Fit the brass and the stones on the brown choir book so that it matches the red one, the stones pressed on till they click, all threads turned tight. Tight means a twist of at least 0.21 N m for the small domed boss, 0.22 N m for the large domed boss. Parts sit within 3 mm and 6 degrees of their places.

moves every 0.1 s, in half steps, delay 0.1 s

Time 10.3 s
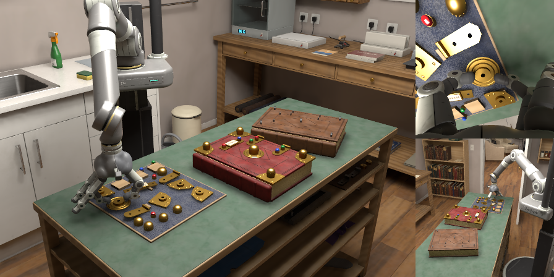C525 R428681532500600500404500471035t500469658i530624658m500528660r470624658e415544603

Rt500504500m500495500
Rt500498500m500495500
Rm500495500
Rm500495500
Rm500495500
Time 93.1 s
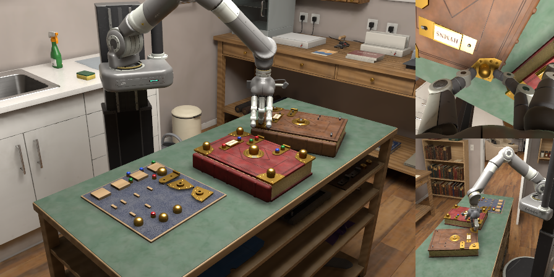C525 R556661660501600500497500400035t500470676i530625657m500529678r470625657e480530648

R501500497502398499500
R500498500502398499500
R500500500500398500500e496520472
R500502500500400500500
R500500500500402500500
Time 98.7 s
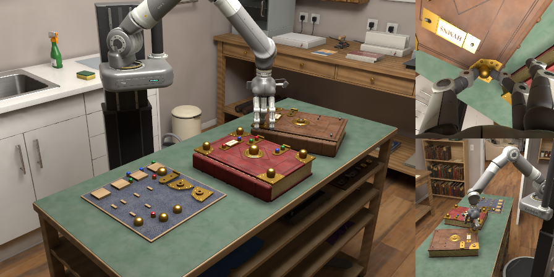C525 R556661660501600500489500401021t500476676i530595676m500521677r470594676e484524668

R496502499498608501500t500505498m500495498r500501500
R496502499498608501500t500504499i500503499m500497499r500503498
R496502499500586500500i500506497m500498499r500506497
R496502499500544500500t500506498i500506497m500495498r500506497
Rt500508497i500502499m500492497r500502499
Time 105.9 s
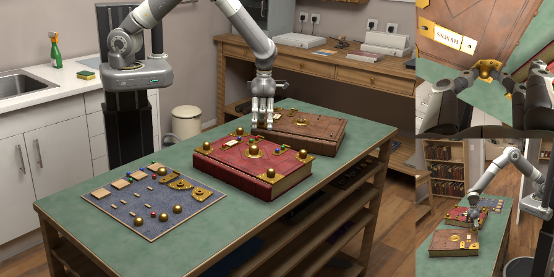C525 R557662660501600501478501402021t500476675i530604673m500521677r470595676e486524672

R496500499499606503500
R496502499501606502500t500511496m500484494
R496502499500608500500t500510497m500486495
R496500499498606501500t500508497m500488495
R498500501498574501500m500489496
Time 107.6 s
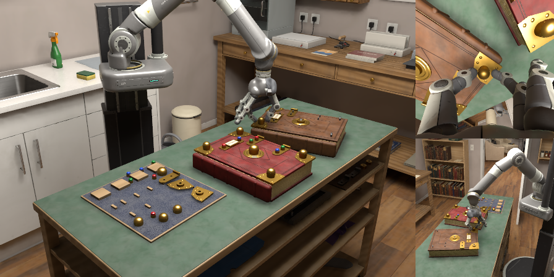C525 R556662659501600500400501491031t500471676i530604673m500525677r470595676e489526688

R501500502500468500500i500513491r500517491
R500500500500424500500i500509493m500502501r500516490
R499498498500400500500i500506495r500514491
R499498498500394500500i500505496r500512491
R500498500500394500500r500509493
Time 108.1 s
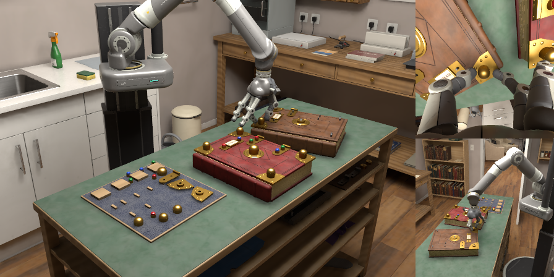C525 R556662659500600500416500446035t500470676i530613667m500528678r470615665e488525683

R500500500500396500500i500506495r500504496
R500500500500396500500i500505496r500504496e492500454
R498500501500394500500i500505496
R500498500500394500500i500505496r500503497
R500500500501396502500i500505496
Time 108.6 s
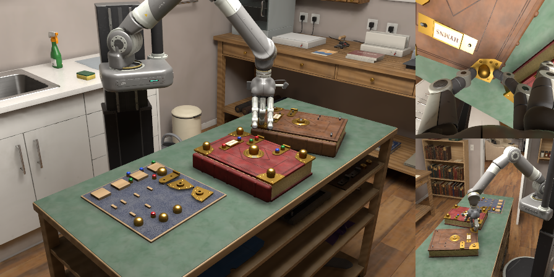C525 R556662659501600500502500400035t500470676i530618663m500529678r470621660e485524671

R500500500501396502500i500505496
R500500500502394499500r500503497
R498498501502394499500
R498500501500394500500r500503497
R500500500500394500500r500503497
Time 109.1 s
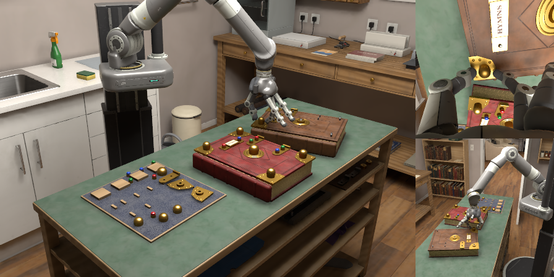C525 R556662660500600500586500449035t500470676i530624657m500529678r470619662e483526661

R500500500500396500500r500503497
R499500498500396500500r500503497
R498500501500396500500
R500500500500394500500
R500500500500394500500
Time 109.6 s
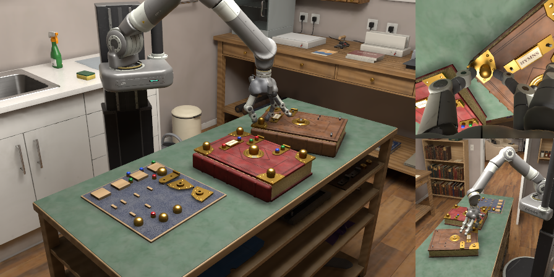C525 R556662660500600500589500545035t500470676i530625657m500529678r470616664e481528652

R500500500500396500500
R500500500500396500500r500506495
R498500501500396500500
R499500498500398500500
R500500500498426501500r500505496
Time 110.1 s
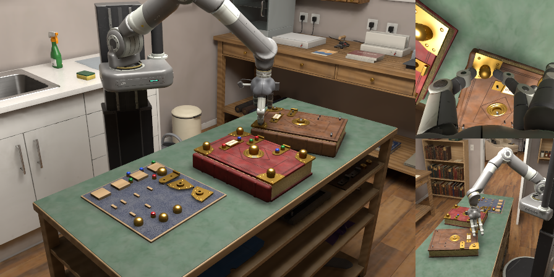C525 R556662660500600500509500600035t500470676i530625657m500529678r470617663e479532644

R500500500500468500500r500505496
R501500502500494500500r500505496
Rr500504496
Rt500501500m500499500
Rt500505500m500494500
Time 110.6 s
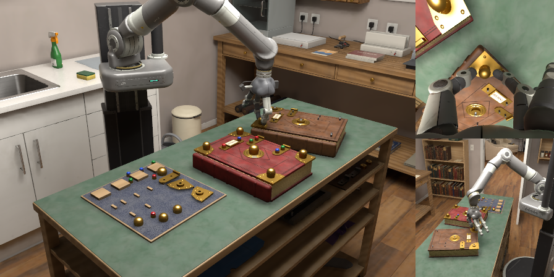C525 R556662660500600500475500597035t500470676i530625657m500529678r470623659e479533642

hold
Rt500502500m500498500
Rt500505499i500498501m500493498r500503497
Rt500509497i500494505m500486495r500499500
Rt500514495i500493506m500478492r500496503
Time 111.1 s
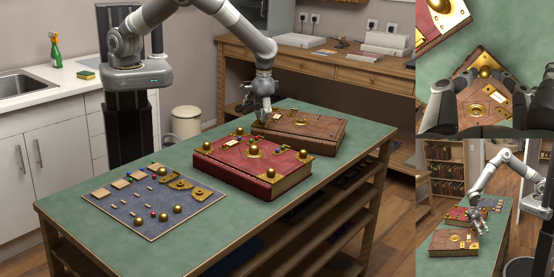C525 R556662660500600500476500597025t500475676i530623658m500523678r470620661e479533642

R499498498500508500500t500513495i500492506m500479492r500494505
R499498498500524500500t500513496i500492506r500495504
R499498498500550500500t500512496i500492506r500496502
R499498498500580500500i500492505m500481493r500497502
R499498498500600500500t500510497i500492505m500483494r500498502
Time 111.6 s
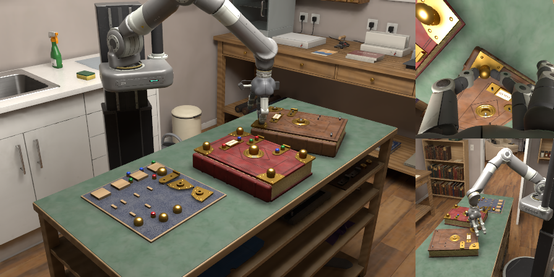C525 R556662660500600500503500600021t500477675i530612667m500522678r470609669e480533643

R499498498500604500500t500509497i500492505m500484494r500494504e504488522
R499498498500604500500t500508498i500492505m500485495r500497502
R499498496500606500500t500507498i500492504m500487496r500499500
R497500497500608500500
R497500497500610500500t500505498i500496502m500489496
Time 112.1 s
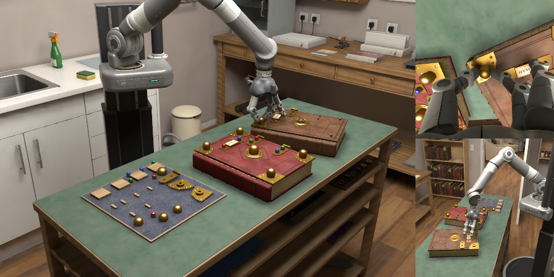C525 R556662660500600501586500551022t500477675i530599674m500522678r470603673e481529650

R497500497500610500500t500504499i500496502m500491497
R497500497498608501500t500503499i500498501m500492497r500507496
R497500497498608501500i500501499m500493498r500508495
R497500497500608500500i500503498m500492497r500508495
R495500498500610500500t500504499i500502499m500490497
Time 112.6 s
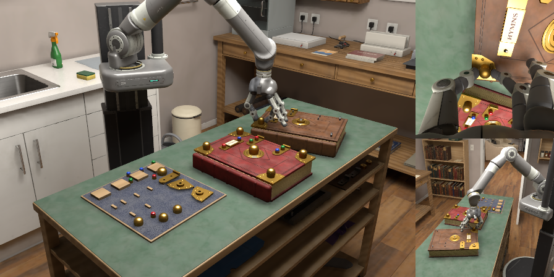C525 R556662660500600500588500452023t500476675i530596676m500523678r470606672e483526660

R495500498500610500500i500499500m500489497r500502498
R498500501500608500500t500507498i500498501m500488496
R499500503500608500500t500507498m500490497r500499500
R501502502500608500500t500505498i500498501m500492497r500494503
R500502500500608500500t500504498i500500501m500494498r500493504
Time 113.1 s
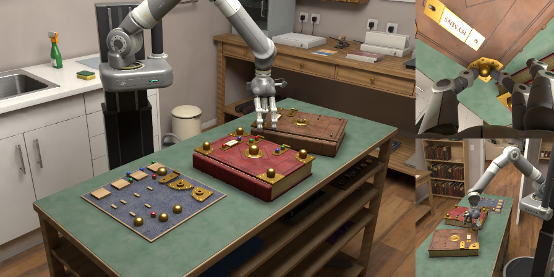C525 R556662660500600500502500400022t500476676i530596675m500521678r470608670e485524670

R500500500500608500500t500503499i500503499m500495499e508500533
R502500499498608501500t500505498i500505498m500494498
R502502499498586501500t500508498i500502498m500490497r500498501
R501502497500544500500t500509497i500499500m500489496r500497501
R499502498t500509497i500497501m500488496
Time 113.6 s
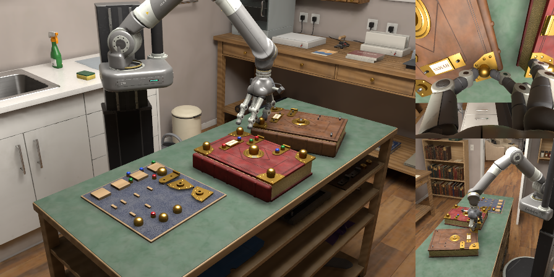C525 R556662660500600500423500436022t500476675i530599674m500521678r470601674e487524680

Rt500508498m500489496r500496502
Ri500497501r500496502
Rt500504499i500499500m500494498r500498501
Rt500501500i500501500m500499500r500502499
Rt500499500i500502499m500501500
Rt500497500m500503500
Rt500496500m500504500
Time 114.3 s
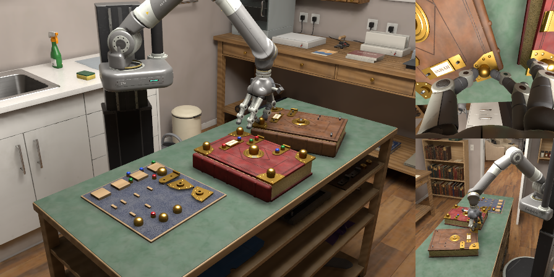C525 R556662660500600500422500438024t500475676i530597675m500522678r470598675e487524680

hold
hold
hold
R500498500498498501500i500511495m500501500r500511494
R500500500495494504500i500515492m500501500r500516490
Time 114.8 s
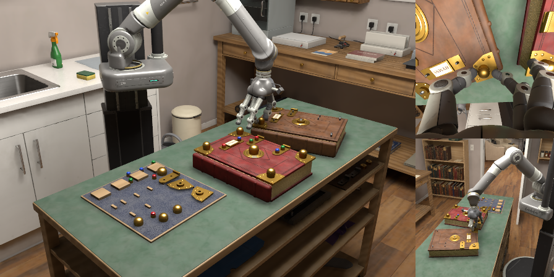C525 R556662660500600500422500437031t500471676i530597675m500526678r470599675e487525680

R500500500495492504500i500520488m500502500r500518489
Ri500516489m500501500r500515490
hold
Ri500505495r500505495
R500500500i500503497
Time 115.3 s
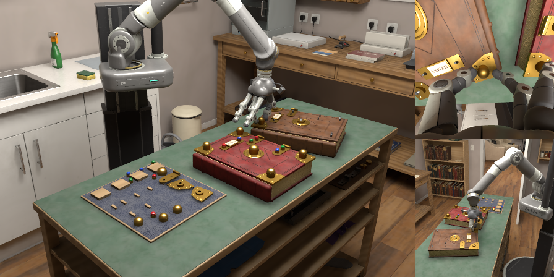C525 R556662660498600498425497434033t500471676i530621660m500527678r470621661e488525682

Rt500505500i500503497m500495500r500504497
hold
Rt500502500
Rm500499500
Rt500509497i500503497m500489496r500497502
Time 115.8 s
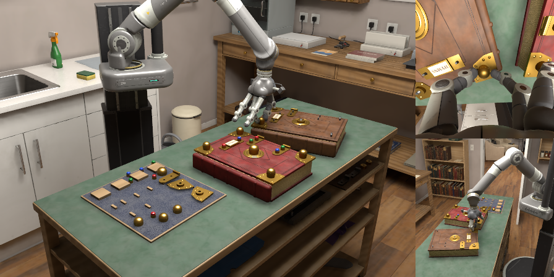C525 R556662660498600498425497434027t500473676i530620661m500523678r470625657e488525682

Rt500521492i500500499m500472487r500495504
Rt500533485i500497503m500457475r500493506
Rt500535482i500495504m500454471r500492506
R499498498501504502500t500535482i500494504m500453471r500492506
R499498498501512502500i500494504r500492506
R497500499500532500500i500493504r500492505
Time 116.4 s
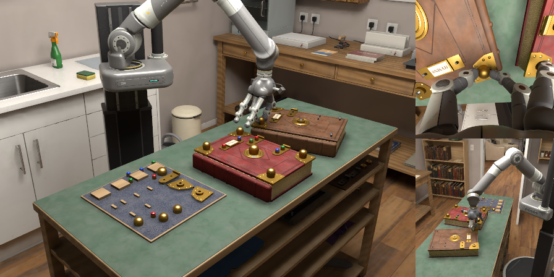C525 R556662660497600498424497435020t500476675i530614666m500519676r470615665e489526682

R498498501499562498500t500534483i500492505r500492505
R498498501500580500500i500492505r500492505
R498500501500586500500i500492504r500492505
R498500501500570500500r500492505
R498498501500536500500
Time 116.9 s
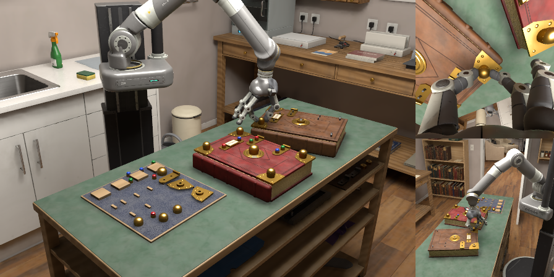C525 R556662660497600500401497487020t500476675i530602673m500519676r470603672e490527688

Ri500495502r500496502
hold
hold
R497500499500528500500
R498500501500550500500
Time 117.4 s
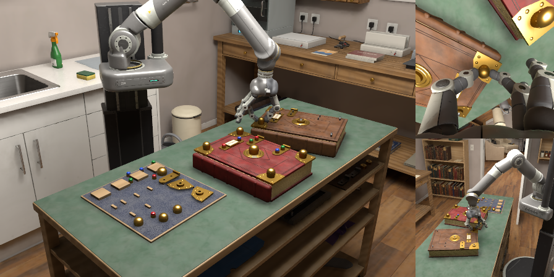C525 R556662660497600500400497506020t500476675i530595676m500519676r470597676e490527689

R498498501500536500500
R498500501500514500500
hold
hold
R498502501500528500500
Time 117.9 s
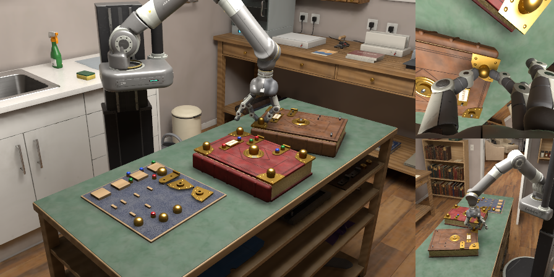C525 R556662660497600501404497527019t500476675i530595676m500519676r470597676e491528691

R498502501500552500500e506510530
R498500501500538500500
hold
R498502501500504500500
hold
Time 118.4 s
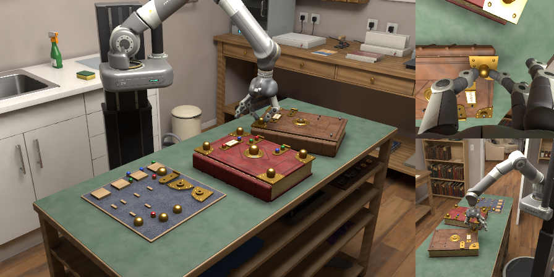C525 R556662660497600502413497549019t500476675i530595676m500519676r470597676e492529695

R498502501500506500500
R497502499500528500500e508516535
R497502499500550500500e513528561
R497502499498538501500t500534483m500455472r500499500
hold
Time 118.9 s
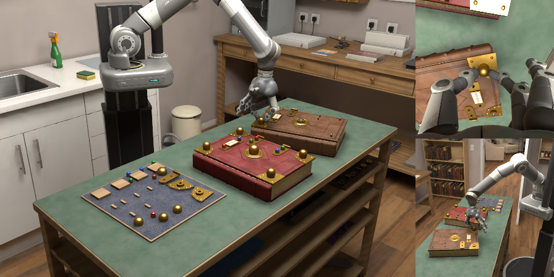C525 R557662661498600502426497567018t500476675i530595676m500517675r470597676e493532702

Rm500456474r500498500
R494504496
Rt500527488m500466482
Rt500509497m500487496r500501500
Rt500499500m500500501
Rt500498500m500502500
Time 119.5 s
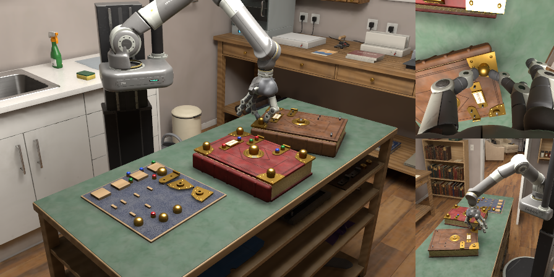C525 R557662661498600502427497569019t500475675i530595676m500518676r470595676e493533704

Rt500497500m500503500
Rt500497500
Rm500501500
hold
R500496500t500501500
R497478497500498500500e494496513
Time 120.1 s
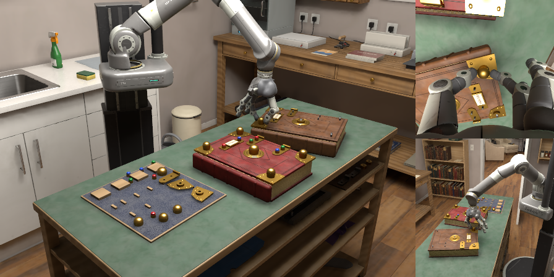C525 R556662660497600502428497569027t500471675i530595676m500522676r470595676e493533704

R492458490500494500500e487488517
R476454468500478500500t500499500i500513493m500504501r500513493e480472492
R458462441500462500500i500517491m500505501r500519489e476462462
R445478418500450500500t500498500i500517490m500505501r500522486e478462444
R441492413500444500500t500498501i500515489m500504501r500516489
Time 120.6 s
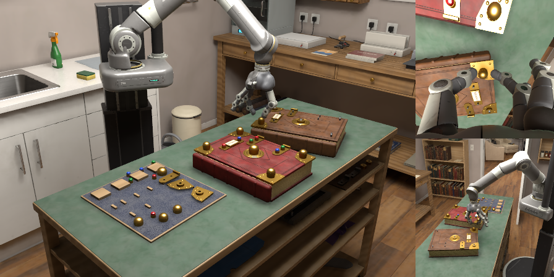C525 R551653653497600501418497557029t500471675i530605671m500524677r470606671e489527702

R439500413500444500500i500513490r500511492
R439506413500444500500r500506495
R438506412500444500500i500506496
R438506412500444500500i500503498r500502498
R437508412500444500500
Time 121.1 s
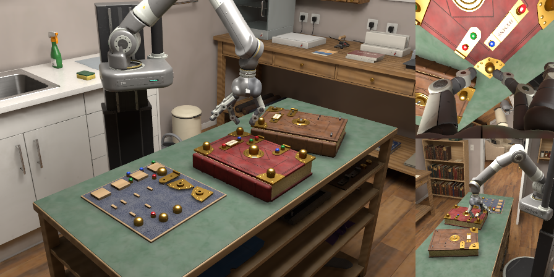C525 R534653629498600500400498506035t500469676i530623658m500528678r470623659e484520683

R438508412500444500500
R438508412500444500500r500503497
R439508413500444500500
R439508413500446500500
R439506413500446500500
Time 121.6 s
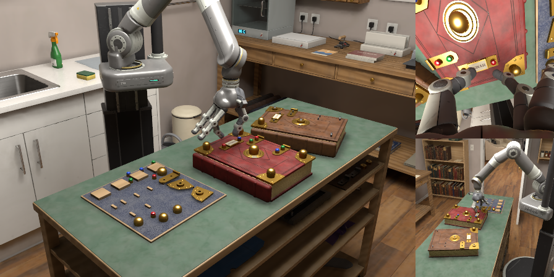C525 R517656605498600499412498453035t500469676i530625657m500528678r470622659e477518664

R438506412499444498500r500504496
R438508412499444498500
R437508412500444500500
R437508414500444500500
R439508413500444500500
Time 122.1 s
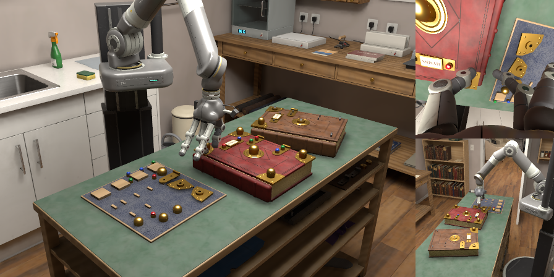C525 R500658581499600498448498415035t500469676i530625657m500528678r470622659e467520645

R439508413500444500500
R439508413500444500500
R438508412500444500500
R438508412502444499500
R438508412499444498500
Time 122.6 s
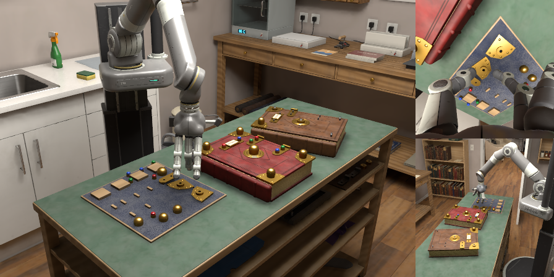C525 R483660557499600499499499400035t500469676i530625657m500528678r470622659e455526627

R438508412499444498500
R439506413500444500500
R439508413500444500500
R439510413500444500500
R439512413498444501500
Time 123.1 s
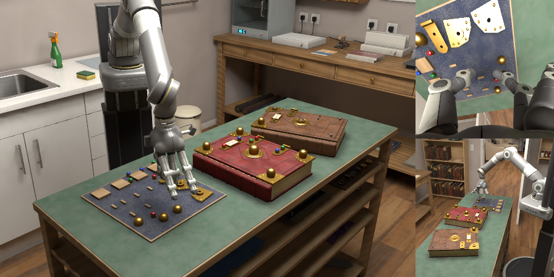C525 R466662533500600500551500414035t500469676i530625657m500528678r470622659e441538611

R442516415498446501500
R446524422500450500500
R453530434499458498500
R469534456497472499500
R483530476498484501500
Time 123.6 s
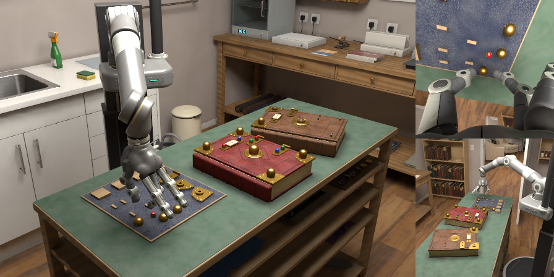C525 R451668511501600501585500448035t500469676i530625657m500528678r470622659e430558598

R495518491
hold
hold
hold
R500514500
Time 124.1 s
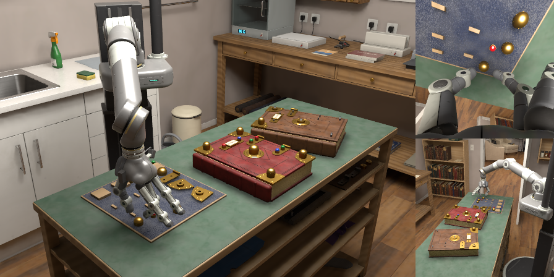C525 R448672508500600500589500454035t500469676i530625657m500528678r470622659e429564596

R497528499
R498532501
R500524500
R500518500
R500512500
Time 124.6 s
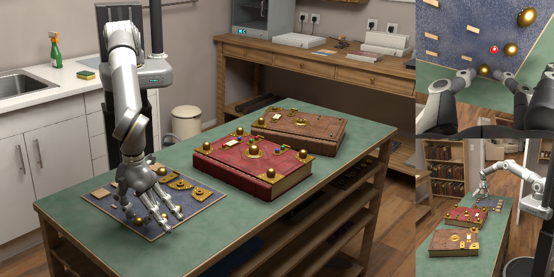C525 R448678508500600500589500454035t500469676i530625657m500528678r470622659e430568595

hold
hold
hold
R500500500
Rt500505500m500497501r500503498
Rt500506500m500496501
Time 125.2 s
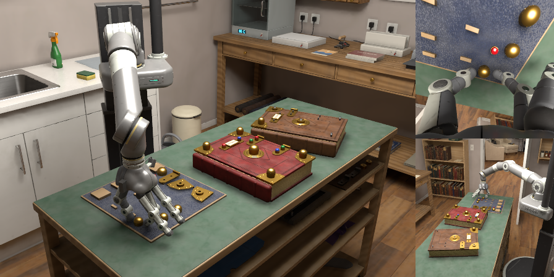C525 R448680508500600500589500454035t500469676i530625657m500528678r470622659e430569595

Rm500495500
Rt500501499m500498499
Rt500506498i500499501m500491497r500499501
Rt500511496i500495504m500483494r500493506
Rt500517494i500492507m500475490
Rt500517494i500492506m500476490r500492506
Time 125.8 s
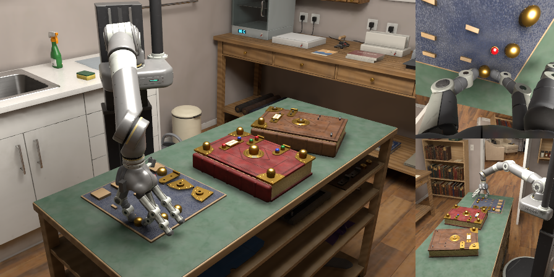C525 R448680508500600500589500454022t500476675i530623659m500521677r470623659e430569595

R500498500i500492506r500492506
R500488500i500492506r500492506
R501476502i500492505r500492505
R505460507498498501500i500492505r500492505
R510450516498494501500i500493504r500492505
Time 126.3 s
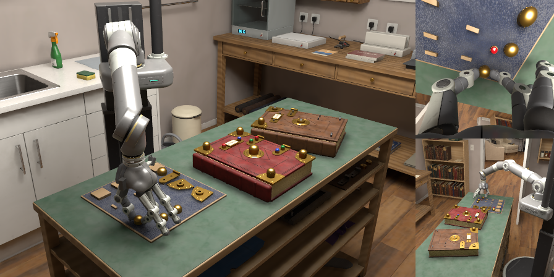C525 R448677508500600500589500454020t500477675i530611668m500520677r470610668e430567596

R523444534500488500500i500492504r500492505
R534448554502480499500i500493504r500492504
R547458572502474499500i500493503
R553470583500470500500i500494503r500496502
R560480589500468500500r500496501
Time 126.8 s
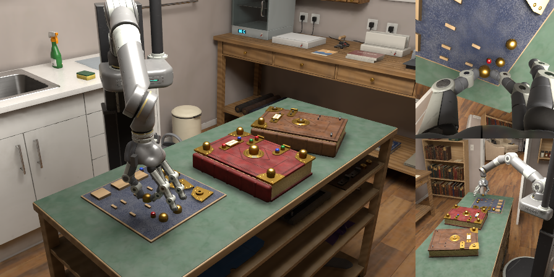C525 R456664519501600499595499467020t500477675i530599674m500520677r470598675e431548603

R560486591502468499500
R558490592503466501500
R558490590501466502500
R560490589500468500500
R560490591502468499500
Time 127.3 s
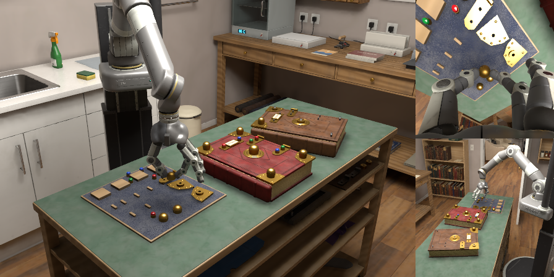C525 R472660544500600499600500499020t500477675i530595676m500520677r470594676e435531614

R558490590502468499500
R560490589502466499500
R560492591503466501500
R560492591501468502500
R558490590500468500500
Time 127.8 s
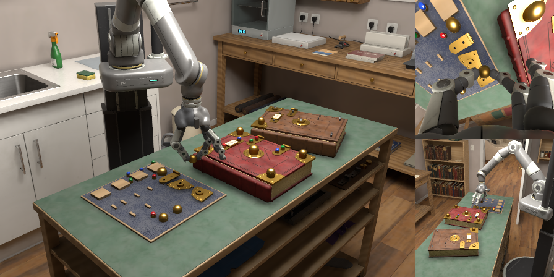C525 R489658569500600500595500530020t500477675i530595676m500520677r470594676e440522623

R558490590502468499500
R558492592502468499500
R560492589502466499500
R560490591502466499500
R558490590500468500500
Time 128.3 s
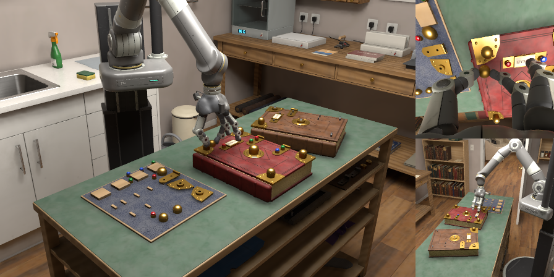C525 R505656594501600500581500558020t500477675i530595676m500520677r470594676e446517632

R558490590500468500500
R560492591502468499500
R558492592502468499500
R558490590500466500500
R558490590500466500500
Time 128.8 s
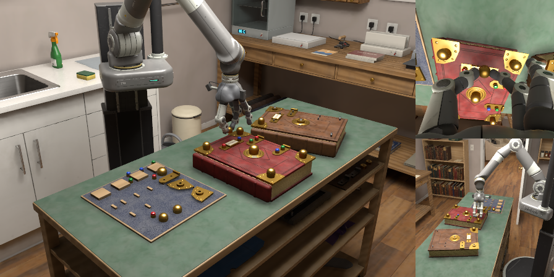C525 R522653619501600500559499581020t500477675i530595676m500520677r470594676e454515640

R560492591502468499500
R560492589502468499500
R558490590500468500500
R558490590499468498500
R558492592500466500500
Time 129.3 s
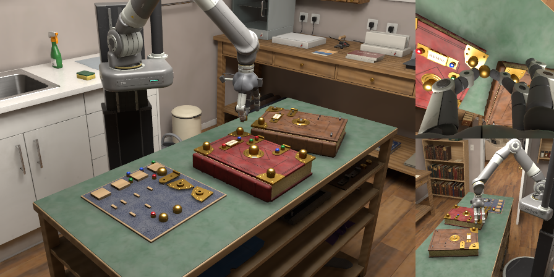C525 R538651643500600500531500595020t500477675i530595676m500520677r470594676e464516647

R560492589500466500500
R560490591502468499500
R558490592502468499500
R558490590499466498500
R558492590499466498500
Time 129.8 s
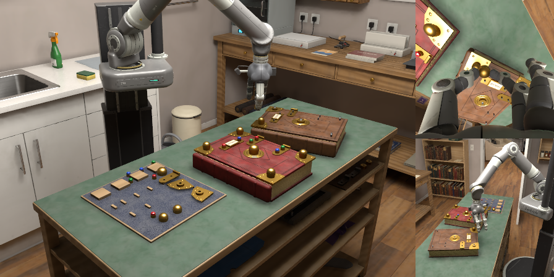C525 R555649669500600501500499600020t500477675i530595676m500520677r470594676e476522654

R560494591501468497500
R560498589502468499500
R557506588500468500500
R550522580499472498500
R540536564499478498500
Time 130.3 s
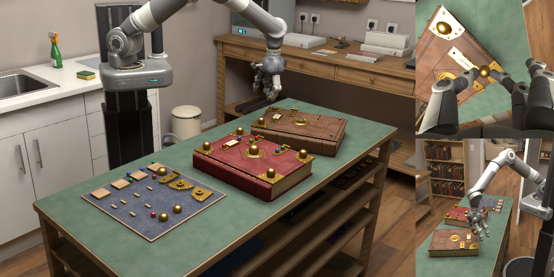C525 R571648693500600501468499595020t500477675i530595676m500520677r470594676e490532664

R526540537499486498500
R512538515501492497500
R503522503
hold
hold
